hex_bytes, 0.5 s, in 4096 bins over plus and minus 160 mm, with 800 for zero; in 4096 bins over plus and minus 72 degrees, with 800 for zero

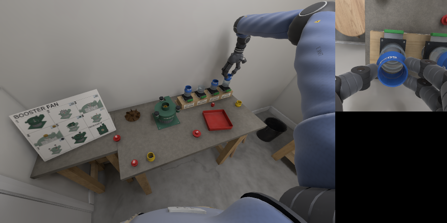R 493 532 908, 0 100 0, -94 0 -35, 36, tips 0 -30 176, 15 29 177, -15 29 177. Base. Camera 1535, 0 73 69, 100 0 0

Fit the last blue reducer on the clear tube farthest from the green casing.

825813886800800800DB6800800800800800800800800800800800800
